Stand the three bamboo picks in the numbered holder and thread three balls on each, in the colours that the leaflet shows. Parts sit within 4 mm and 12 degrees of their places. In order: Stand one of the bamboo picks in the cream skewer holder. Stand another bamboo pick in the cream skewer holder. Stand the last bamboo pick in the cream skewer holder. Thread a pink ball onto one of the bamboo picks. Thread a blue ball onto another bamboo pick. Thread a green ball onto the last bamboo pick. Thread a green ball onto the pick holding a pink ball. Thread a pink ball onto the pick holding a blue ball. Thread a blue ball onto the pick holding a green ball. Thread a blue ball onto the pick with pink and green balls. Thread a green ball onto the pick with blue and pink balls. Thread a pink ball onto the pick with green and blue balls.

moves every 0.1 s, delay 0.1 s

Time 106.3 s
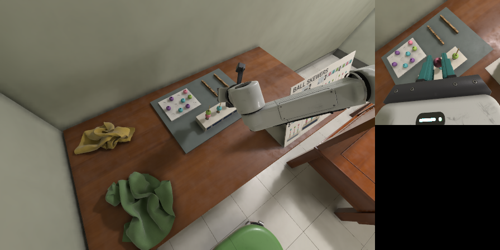C560 R537622365494571570600501508022e615543307 E470560

R501506500501500499500
R501509500
R500510500
R500512500e501517494
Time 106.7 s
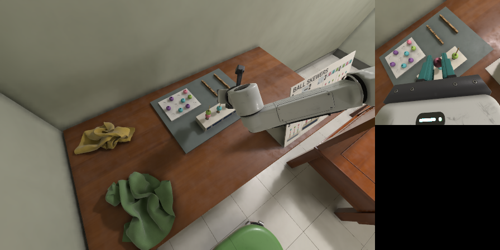C560 R537625365495571571600500508022e614545307 E470560

R500514500e502526489
R500518500e500526490
R500521500e497519495
R500523499e495518496
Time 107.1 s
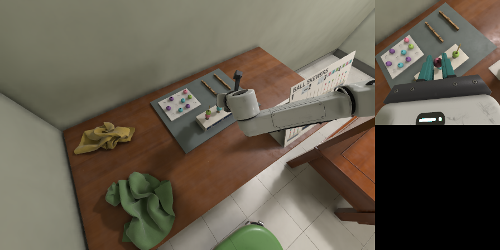C560 R537631365495571571600500508022e614554304 E470560

R500522500e497522492
R500516500e499521490
R500509500500500500512e500516491
Re500508494
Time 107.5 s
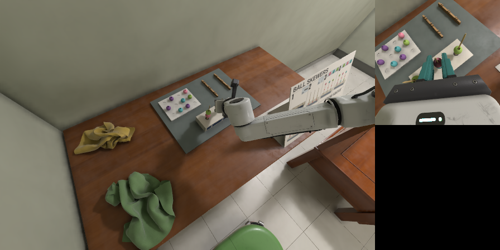C560 R537640365495571571600499508022e613562301 E470560

hold
hold
hold
R500500499
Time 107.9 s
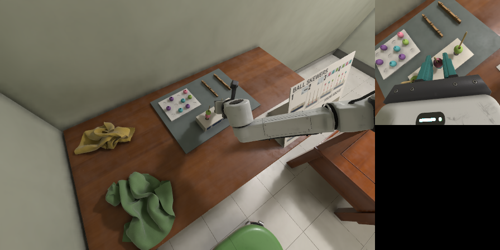C560 R537641365495571571600499508031e613564300 E470560

hold
hold
hold
R500487500
R499472501
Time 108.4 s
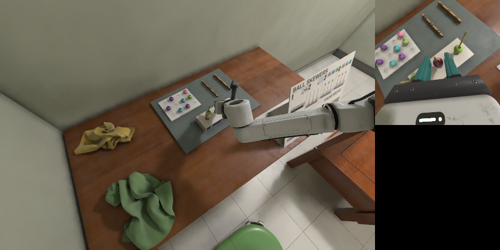C560 R537641365495571571600500508034e613564300 E470560

R497459502
R492454504
R481457509501500500500
R470467515502500500500
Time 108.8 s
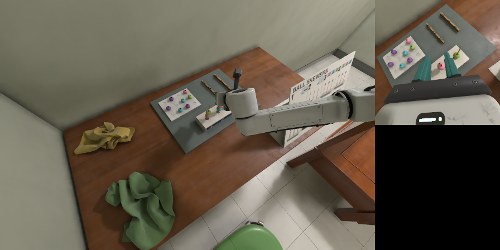C560 R536626366495571571600500508034e615555303 E470560

R461485520503500500500
R457501522504500501500
R456515521505500501500
R459523520505500500500
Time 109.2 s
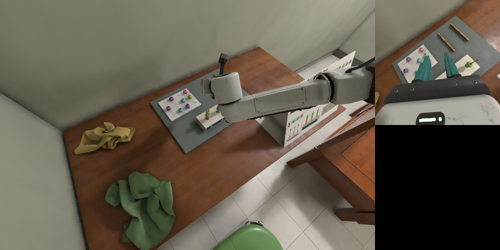C560 R520618373494568573600500508034e603554313 E470560

R462530518504500500500
R465534517503500501500
R469538515
R472540514
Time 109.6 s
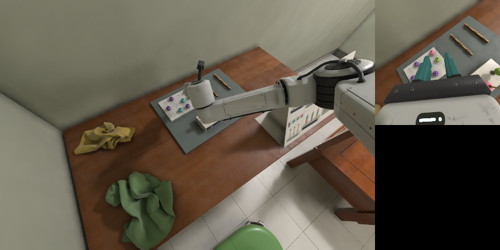C560 R504630381494564577600500508034e585564317 E470560

R477539511
R483536508
R490529504
R494521502
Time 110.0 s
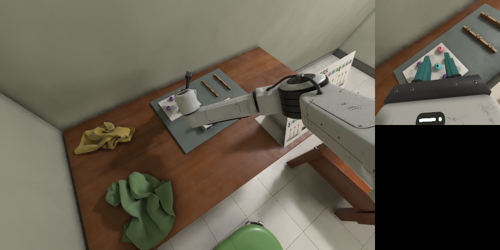C560 R494646387494563577600500507034e570573316 E470560

R498511501
hold
hold
hold
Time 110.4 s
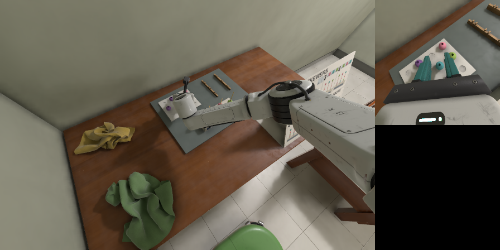C560 R492652387494563577600500508034e566576315 E470560

hold
R500506500
R500512500
R500515500
R500514500501500500497
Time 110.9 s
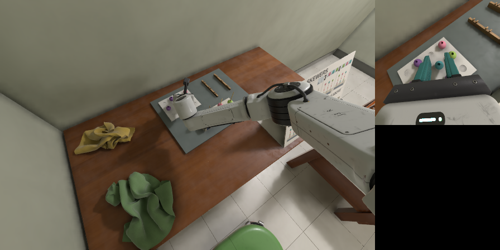C560 R492654387494563577600500508034e565578315 E470560

R500511499
R500507499
R501503500500500500497
hold
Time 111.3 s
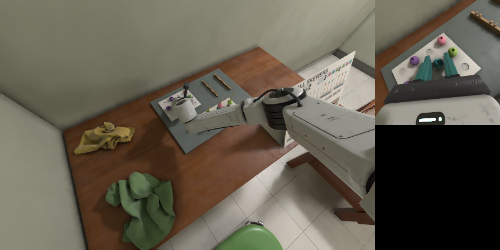C560 R492659387494562578600500508031e563580313 E470560

R500499500500500500497
hold
R500499500500500500497
hold
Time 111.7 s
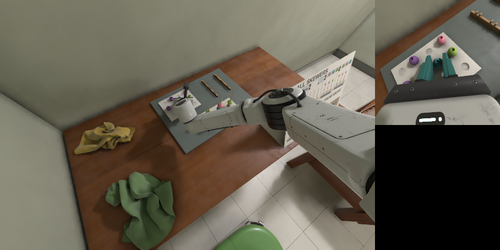C560 R492659387494562578600500508026e563580313 E470560

R500500500500500500497
hold
hold
R501486500
R503471499
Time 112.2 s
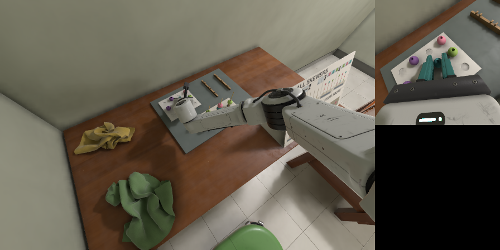C560 R492659387494563578600500508022e563580313 E470560

R512459498e527477511
R523457495
R534459493
R540464492
